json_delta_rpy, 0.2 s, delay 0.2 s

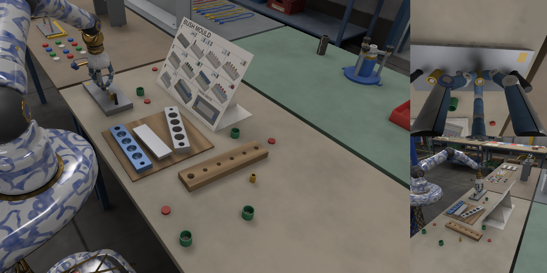R 499 402 51, 3 5 -100, 61 79 6, 12, tips 0 -12 145, 12 7 146, -14 8 146. Base. Camera -30 -622 707, 58 50 -64, 68 -73 3

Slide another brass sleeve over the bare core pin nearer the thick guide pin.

{"arm": {"position": {"x": -0.6, "y": 0.3, "z": 2.7}, "grip": 0.10, "thumb": {"thumb_x": 0.0, "thumb_y": -3.0, "thumb_z": 1.0}, "index": {"index_x": 5.5, "index_y": 2.2, "index_z": 2.3}, "middle": {"middle_x": -5.4, "middle_y": 3.2, "middle_z": 2.1}}}
